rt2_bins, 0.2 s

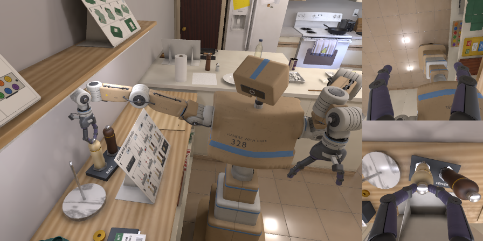R 208 -773 217, 0 0 -100, -100 -2 0, 18, tips 0 -18 146, 0 17 147. L 378 157 342, 0 0 -100, 0 -100 0, 126, tips 0 75 146, 0 -74 147. Base. Camera 948 -182 902, -81 -16 -56, -20 98 1

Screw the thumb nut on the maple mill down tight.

0 128 128 128 128 128 94 248 128 128 128 128 128 128 128 128 128 128 128 128 0 128 128 128 128 128 128 128 128 128
